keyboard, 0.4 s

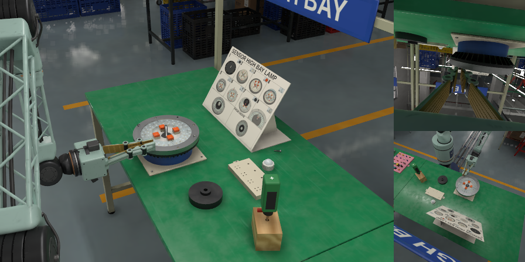R -176 801 1149, 90 3 43, -43 -2 90, 9. Camera 913, 0 54 84, 100 1 0

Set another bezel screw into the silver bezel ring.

> z15
